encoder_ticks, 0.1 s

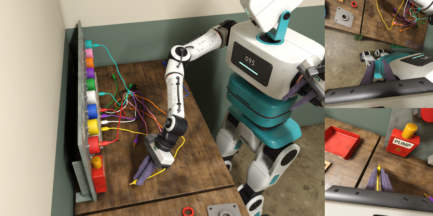R joints 90 -9 -111 54 67 -62 80, 656 59 55, 57 -4 -82, -8 -100 0, 14. L joints 133 86 -68 138 154 -101 77, 164 221 339, 3 -41 -91, 4 -91 41, 28. Torso joints 384. Base. Camera 896 660 953, -37 -66 -65, -87 49 0
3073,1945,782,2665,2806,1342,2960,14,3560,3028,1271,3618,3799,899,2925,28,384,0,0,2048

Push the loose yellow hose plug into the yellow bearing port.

3146,1989,811,2740,2844,1294,2955,0,3559,3028,1271,3621,3797,901,2925,29,385,0,0,2048
